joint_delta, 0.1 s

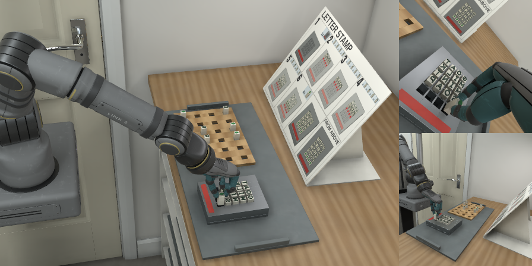R joints 80 28 53 106 -5 24 -30, 485 -215 73, 0 1 -100, 100 -4 0, 3, tips 13 28 104, 14 49 105, 6 37 53. Torso joints 533. Base. Camera 232 -1017 913, 19 76 -63, 98 -22 3

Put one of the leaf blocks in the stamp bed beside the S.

R489504487505495486508497t501512496i502490497m500500501 B500500500
